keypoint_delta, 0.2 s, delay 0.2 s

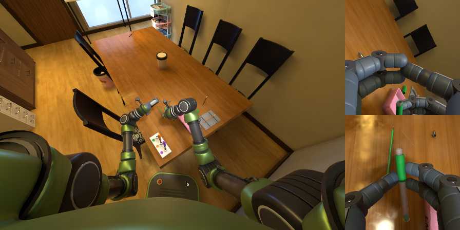R -34 642 442, -24 77 60, 78 -21 59, 5, tips 0 -12 145, 12 10 147, -12 10 146. L -97 588 505, 63 12 77, 52 -79 -31, 0, tips 0 6 129, 12 -4 129, -12 -3 129. Base. Camera 741, 0 84 54, 100 0 0

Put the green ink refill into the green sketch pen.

R500500500504499503496501497t500516493i500487495m500488495 Lt500499499i500500501m500500501 B500500500
